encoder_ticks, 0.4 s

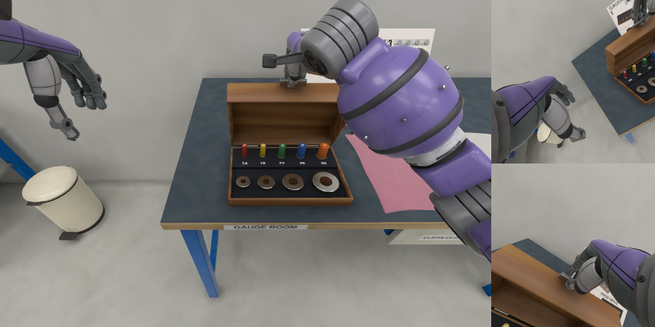R joints 88 26 -44 104 16 -83 46, 659 -101 1067, 44 -1 -90, 90 0 44, 4, tips 15 33 124, 21 52 125, 4 53 125, -12 53 122. L joints 134 71 -80 128 78 -87 57, 458 239 1103, 0 0 -100, -100 0 0, 61, tips 15 -9 125, 21 -84 125, 4 -85 125, -12 -85 122. Torso joints 407. Base. Head 0 46. Camera 175 0 1289, 70 0 -72, 0 -100 0
3054,2344,1544,3227,2232,1098,2570,4,15,33,124,21,52,125,4,53,125,-12,53,122,3572,2853,1135,3502,2938,1064,2696,61,15,-9,125,21,-84,125,4,-85,125,-12,-85,122,407,0,0,2048,2048,2569

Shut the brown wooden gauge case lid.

2943,2405,1526,3413,2081,1111,2650,0,16,44,121,21,48,123,4,51,124,-12,50,121,3572,2852,1135,3503,2938,1063,2696,61,15,-9,125,21,-84,125,4,-85,125,-12,-85,122,407,0,0,2048,2048,2568
